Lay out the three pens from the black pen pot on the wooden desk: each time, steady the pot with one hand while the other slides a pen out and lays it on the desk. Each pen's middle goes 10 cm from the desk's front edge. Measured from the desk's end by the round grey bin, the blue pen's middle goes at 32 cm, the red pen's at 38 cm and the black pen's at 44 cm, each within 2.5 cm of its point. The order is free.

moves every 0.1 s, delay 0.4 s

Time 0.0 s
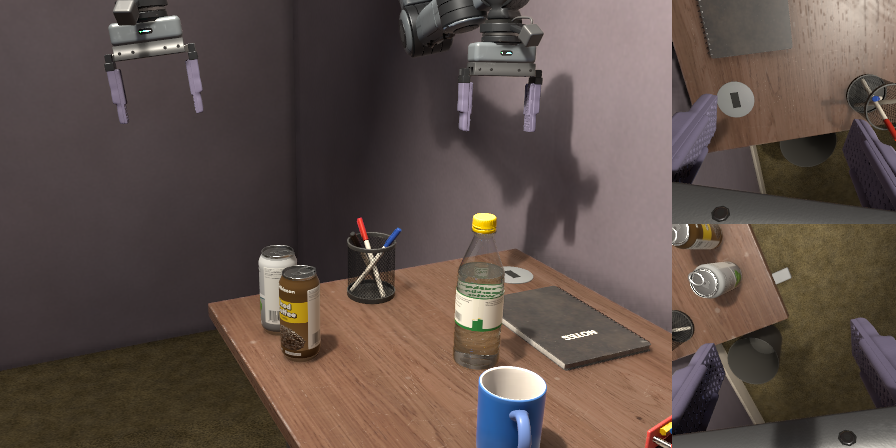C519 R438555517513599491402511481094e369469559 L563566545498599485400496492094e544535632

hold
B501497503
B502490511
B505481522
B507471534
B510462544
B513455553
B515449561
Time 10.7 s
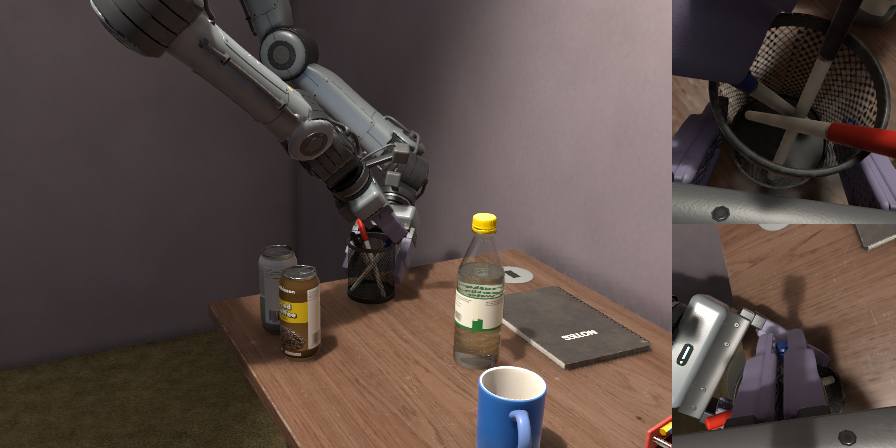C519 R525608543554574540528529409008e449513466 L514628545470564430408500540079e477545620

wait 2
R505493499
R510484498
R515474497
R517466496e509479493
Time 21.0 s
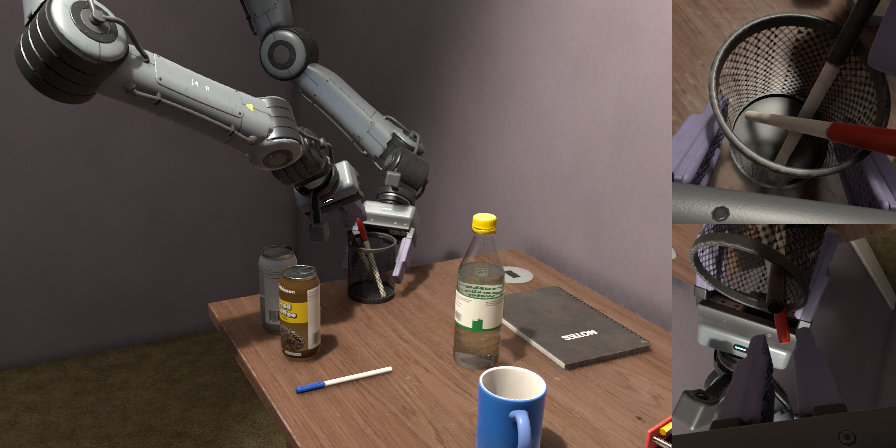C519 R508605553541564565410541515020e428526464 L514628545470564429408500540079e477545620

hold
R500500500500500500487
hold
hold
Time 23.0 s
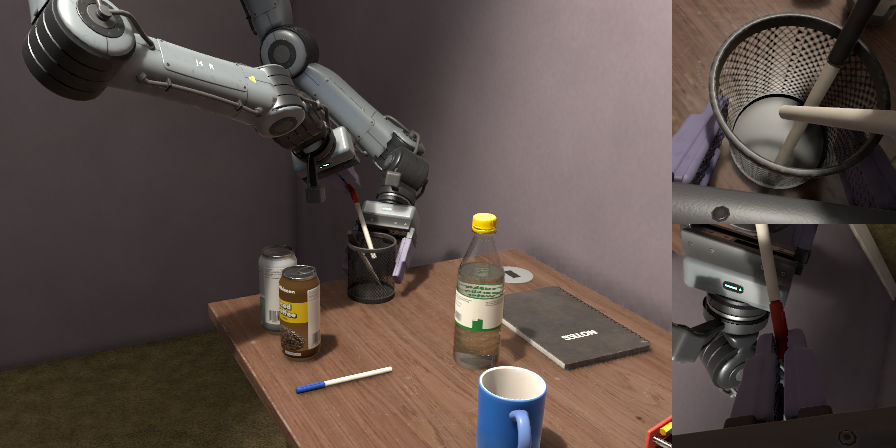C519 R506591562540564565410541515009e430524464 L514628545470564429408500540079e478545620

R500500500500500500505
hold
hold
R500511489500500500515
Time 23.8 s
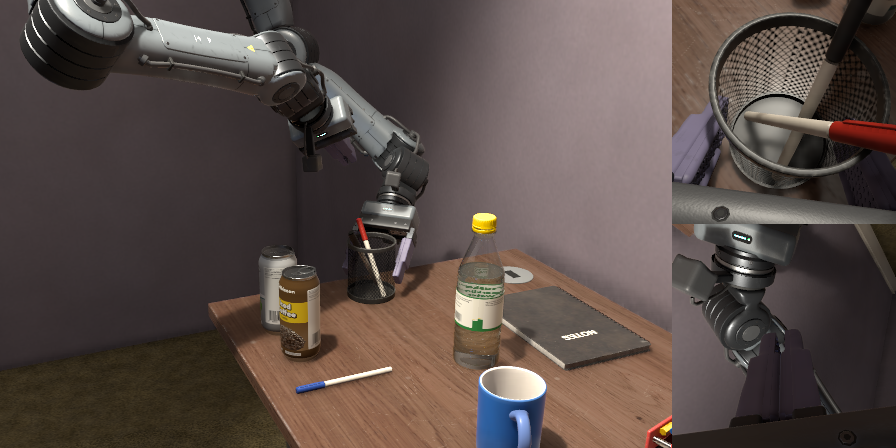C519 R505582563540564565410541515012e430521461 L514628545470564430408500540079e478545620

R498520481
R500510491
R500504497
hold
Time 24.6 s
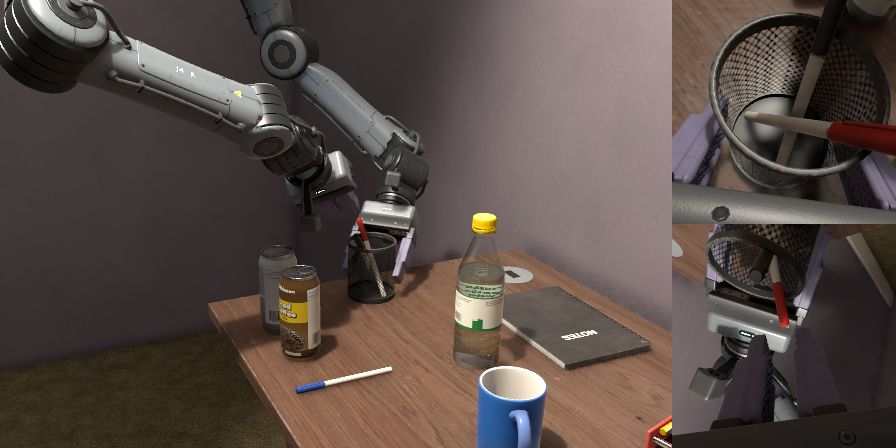C519 R505599547540564565410541515020e424521459 L514628545470564429408500540079e478545620

R510517517
R507512512499500499500
R504507507
R502503503
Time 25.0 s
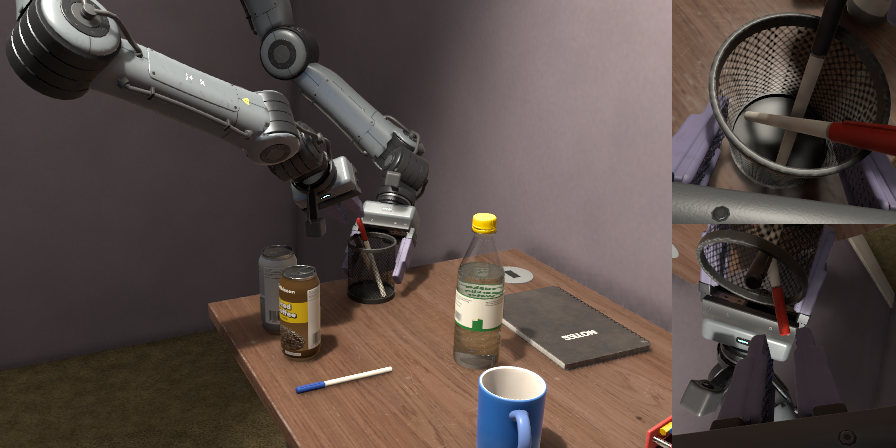C519 R507603551540564565410541515020e426524462 L514628545470564430408500540079e478545620

hold
hold
R500500499500500500487
hold
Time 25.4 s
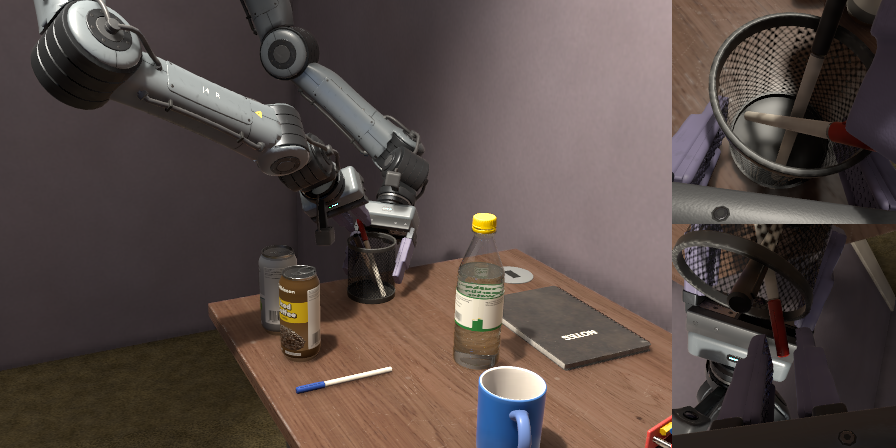C519 R510608556540565565410541514020e430527467 L514628545470564430408500540079e478545620

R500500500
hold
hold
hold
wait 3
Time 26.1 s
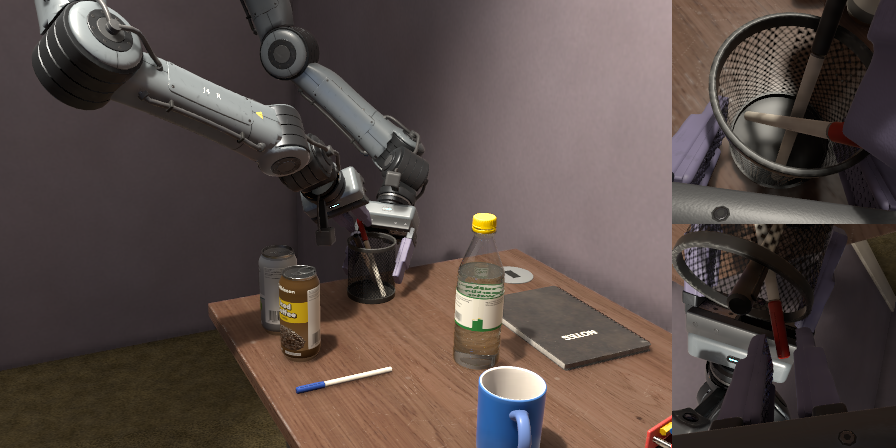C519 R510608556540565565410541514020e430528468 L514628545470564430408500540079e478545620

hold
R500500500500500500497
hold
hold
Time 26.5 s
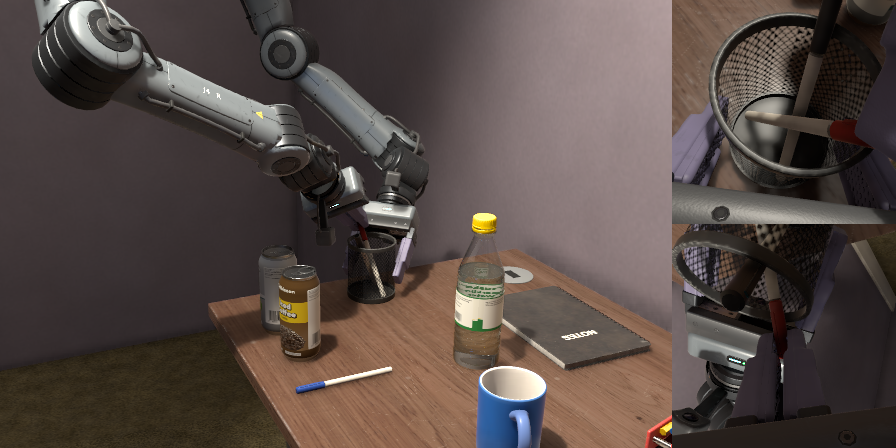C519 R510608556540565565410541514008e430528468 L514628545470564430408500540079e478545620

R498492504
R495483508
R493474512e499493492
R492467514e500491491
R492462513
R494462509
R497466506
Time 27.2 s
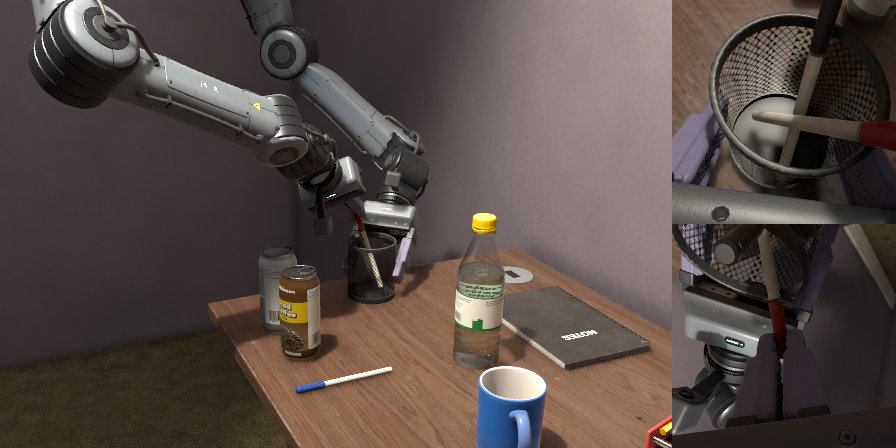C519 R508603558540565565410541514008e430527467 L514628545470564429408500540079e478545620

R498474504
R499485502
hold
hold
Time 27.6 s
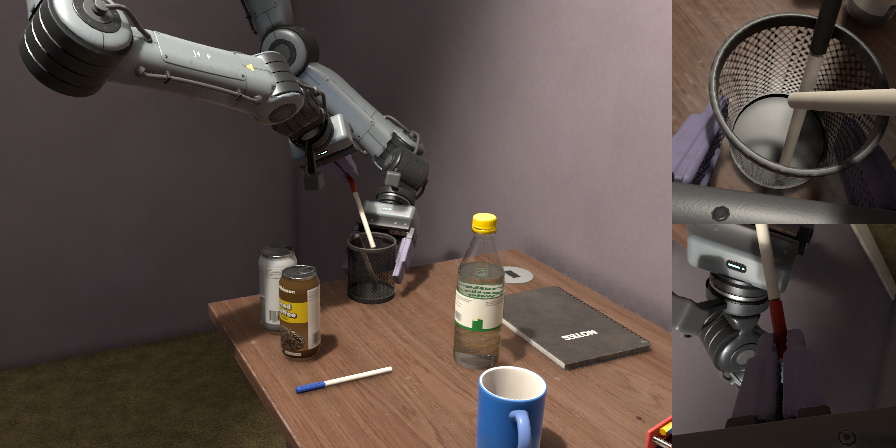C519 R505587563540565565410542514008e429523463 L514628545470564429408500540079e478545620

hold
R498501498499498499500
R496502494497497496500
R494503488494495493500
R491504482491493491500
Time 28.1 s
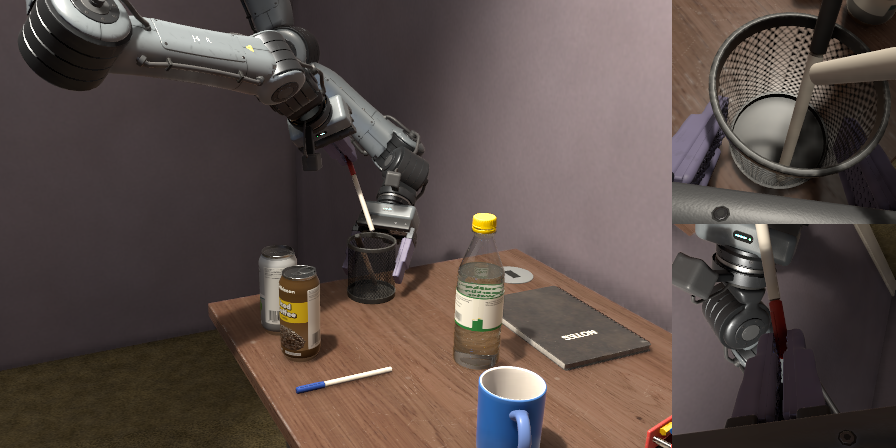C519 R505581564540565565410542514008e430521461 L514628545470564429408500540079e478545620

R491505476489491489500
R490507472489490489500
R492508468489490489500
R495508466488490490500
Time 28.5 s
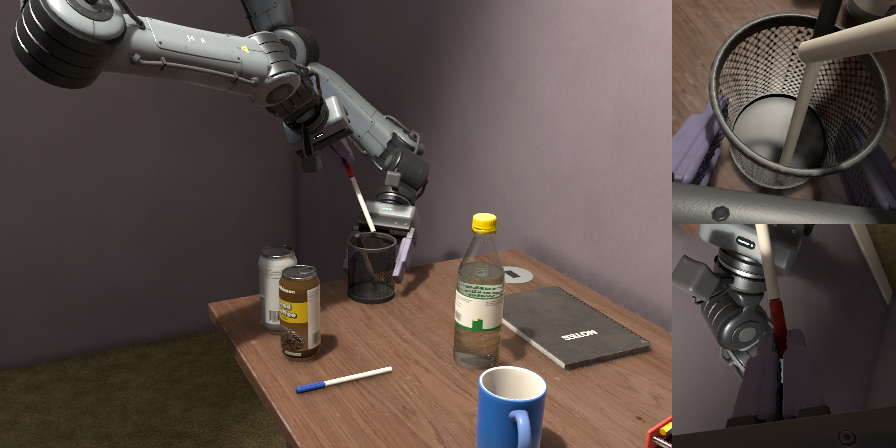C519 R503582561541565564412547508008e428520459 L514628545470564429408500540079e478545620

R498508463488490491500e491483486
R500508461488490491500e492482487
R502509458488489491500
R504511456488489492500
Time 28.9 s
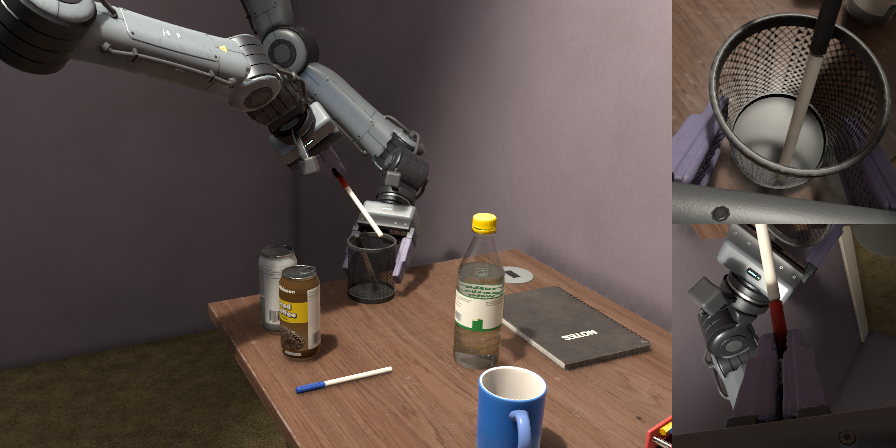C519 R499585549543568559422561487008e422515453 L514628545470564429408500540079e478545620

R506512454488489492500
R507513452488489492500
R507515451488489493500
R507516450487489494500
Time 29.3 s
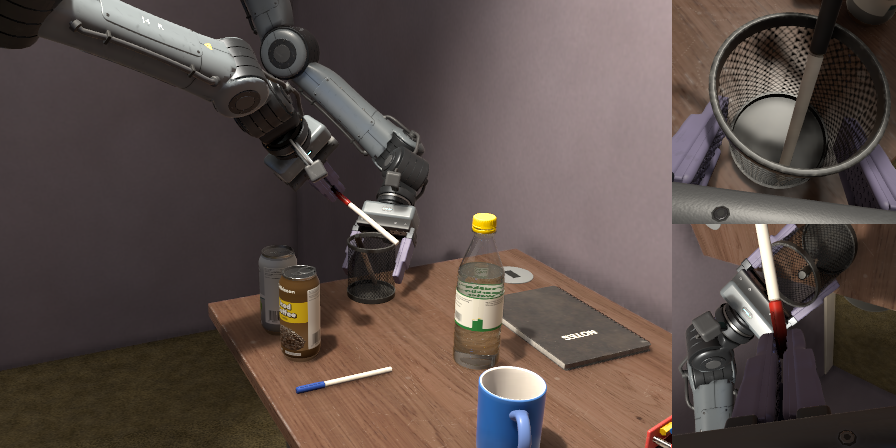C519 R499589532544572553435567464008e418508447 L514628545470564429408500540079e478545620

R505517449487488494500
R503519450487488494500
R501522451487488495500
R500524452488488496500
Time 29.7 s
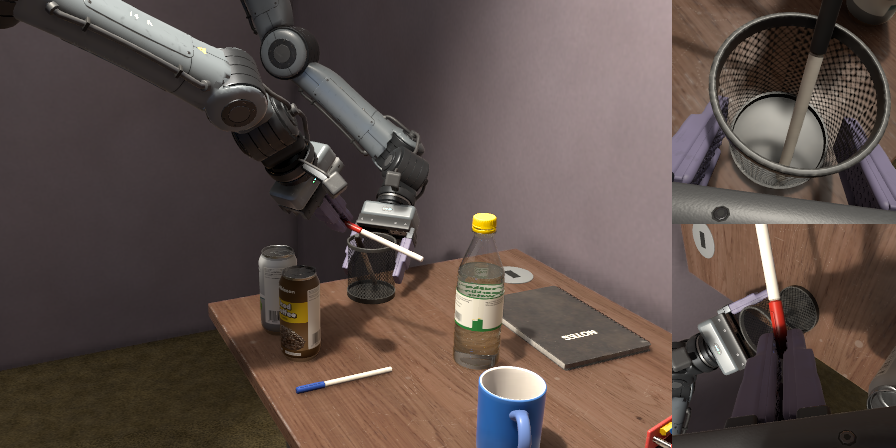C519 R502594511545576547451565442008e416503445 L514628545470564429408500540079e478545620

R497525454488487496500e509499501
R493527456487487496500
R491528460487487497500
R489529465488487498500
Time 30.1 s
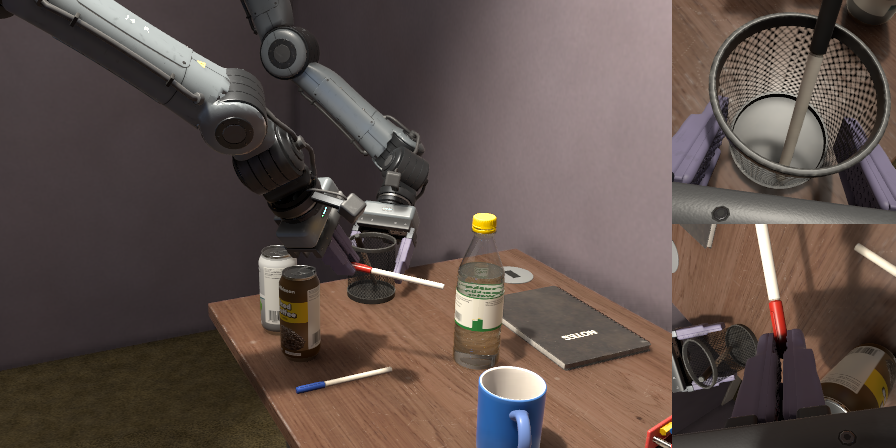C519 R504603489544581540469555422008e416501444 L514628545470564429408500540079e478545620

R488529470488487498500
R488528475487487499500
R489525481487486499500
R491522486488486499500
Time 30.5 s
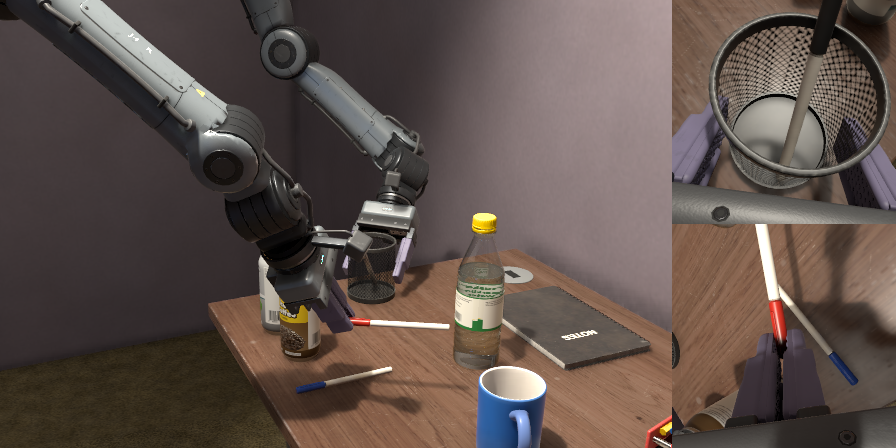C519 R502615469541585533489540409008e420502445 L514628545470564429408500540079e478545620

R493519489488486500500
R495515493489486501500
R497511496489486502500
R497509497490487502500
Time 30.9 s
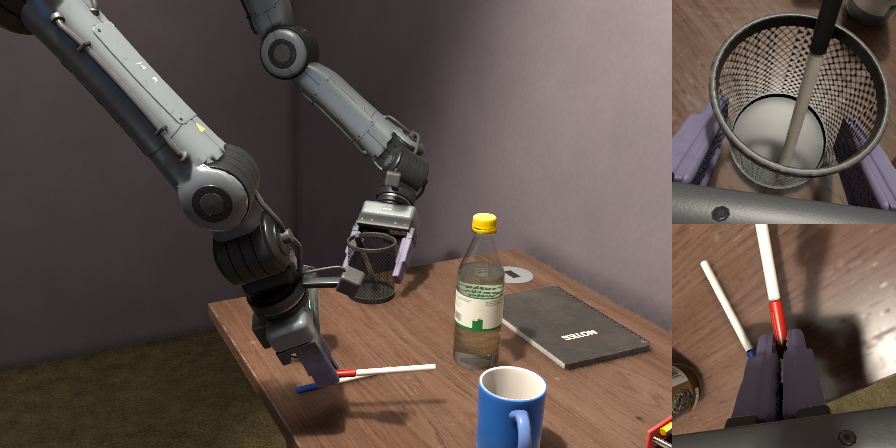C519 R497627458537589525509523403008e424505448 L514628545470564429408500540079e478545620

R498506499493490502500
R499504499495494501512
hold
hold
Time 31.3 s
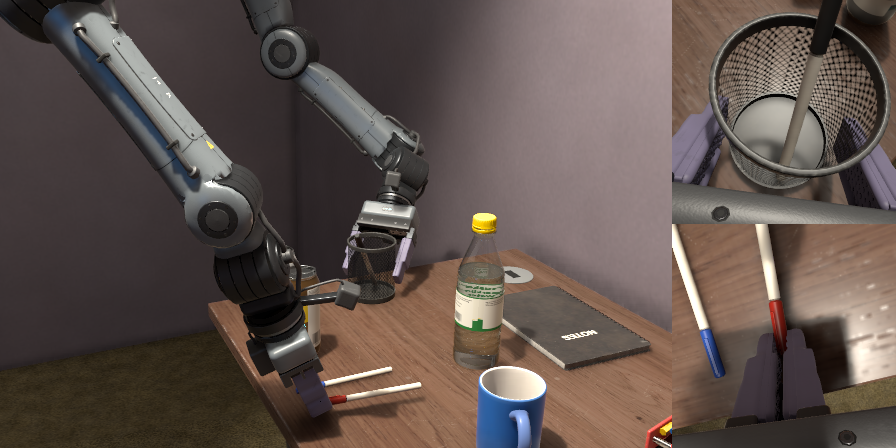C519 R494634454532593517530507405008e428507450 L514628545470564430408500540079e478545620

R500501500500500500500
hold
hold
hold
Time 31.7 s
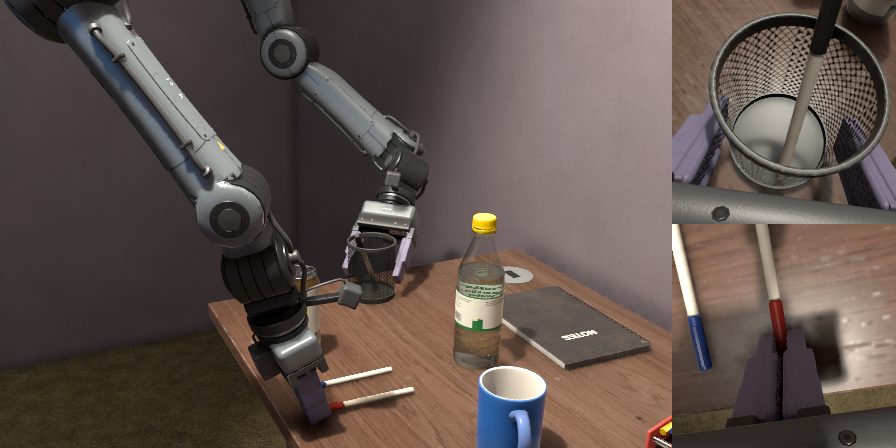C519 R494635454529595512540500408008e431507451 L514628545470564430408500540079e478544620

hold
R499497502501503499500
R500491503502507498500
R504481506503511496500
R509474512503515494500
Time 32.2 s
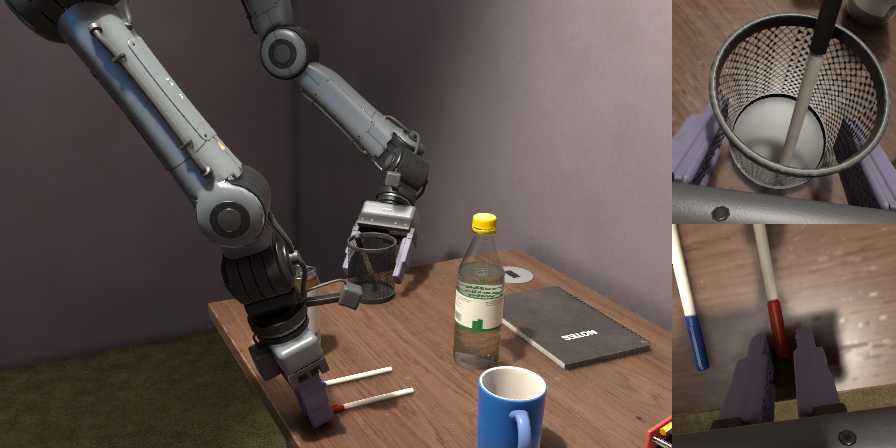C519 R494635454529595512540499408020e431507451 L514628544470564429408500540079e478545620

R513473521504516494500
R516474528505516494500
R519475534505516494500e496497497
R519477538505516495500e500499499
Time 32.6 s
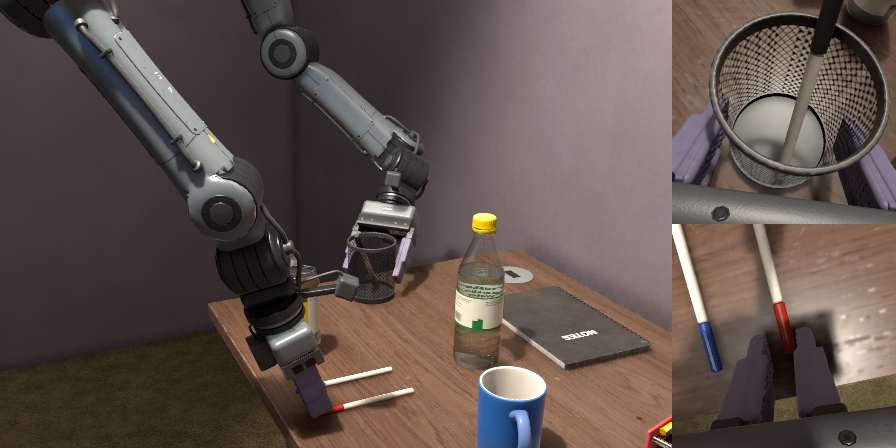C519 R495631456533594512531501405020e427505448 L514628545470564429408500540079e478545620

R518478541506516495500e501502501
R515479544506516495500
R512481545506515495500
R509483546507515495500
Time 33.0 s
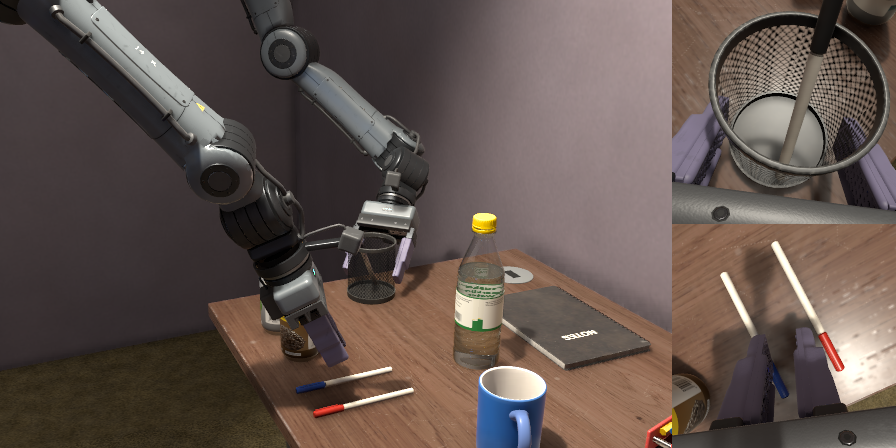C519 R501620467544589508507505400020e421502445 L514628545470564429408500540078e478545620

R505484547507515496500
R501485549506515496500
R498486549506515496500
R494488548507515496500
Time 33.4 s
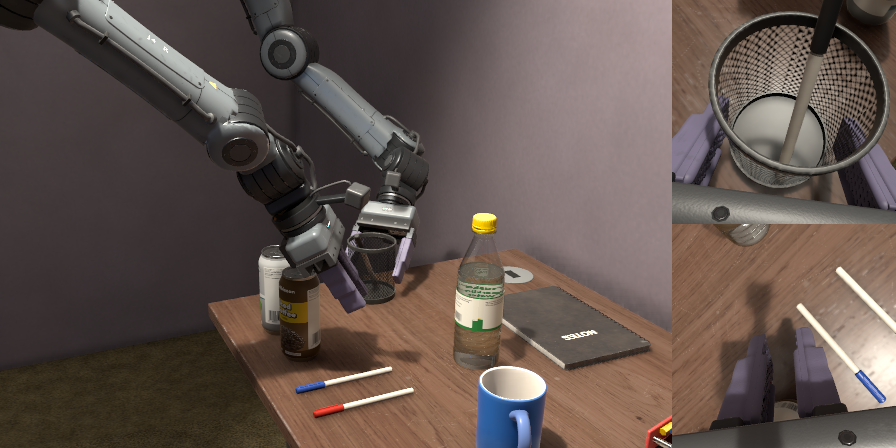C519 R508609488553585504481516403020e422506447 L514628545470564430408500540078e478545620

R491490547507515496500e508518515
R489491547507514497500
R489494545507514497500
R489497540507515497500
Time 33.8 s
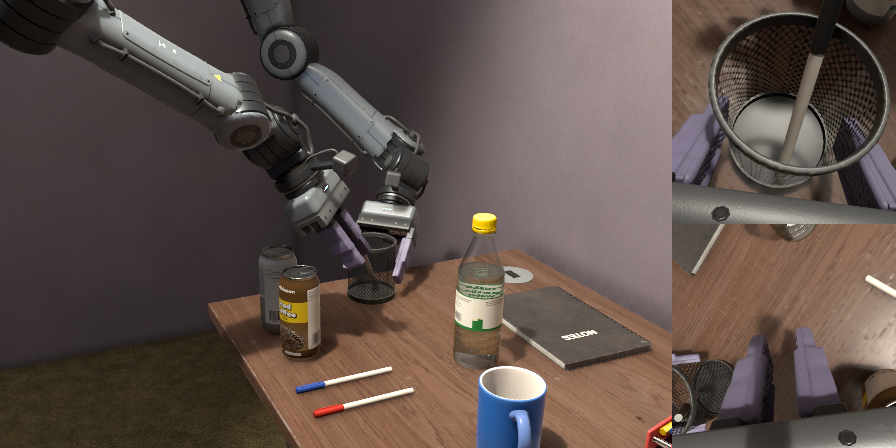C519 R508604507557582500463526411020e424511451 L514628545470564430408500540078e478545620

R491500533507514497500
R494502525507514497500
R498504515507514497500
R501504508506514497500
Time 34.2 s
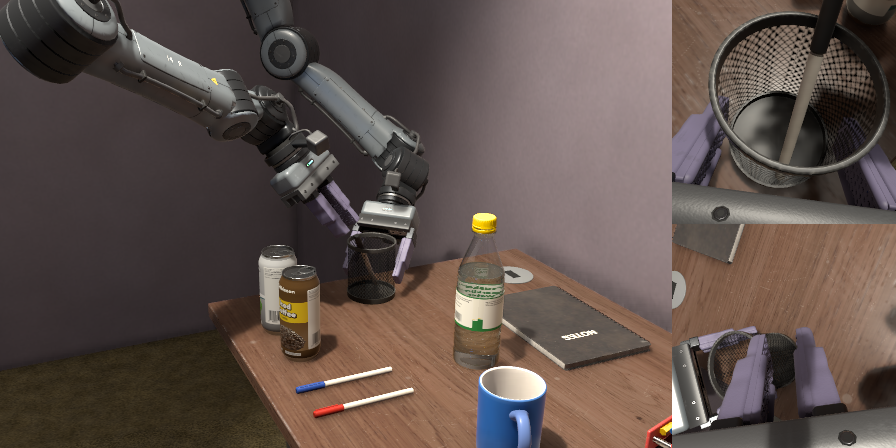C519 R503600530561579495444538426020e429522461 L514628545470564430408500540078e478545620

R502504502505511498500
R503503500503507498500
R501501499501504499500
R501500500
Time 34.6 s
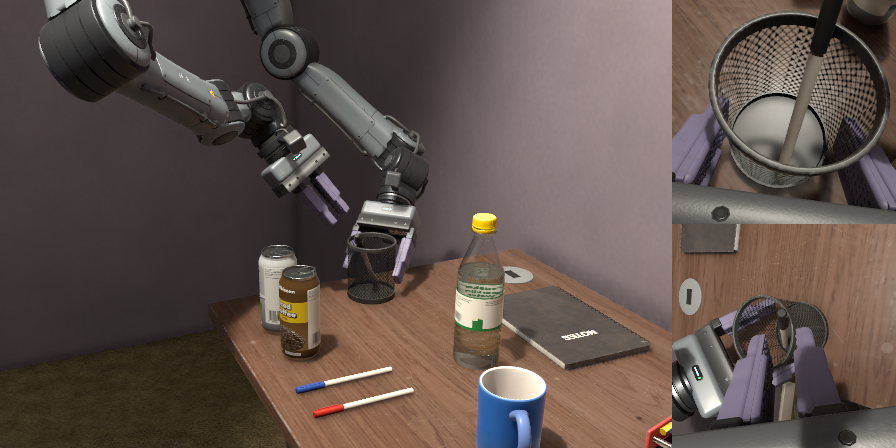C519 R501600539563577491433547442020e434526467 L514628545470564430408500540078e478545620

hold
hold
R505506498
R511512497
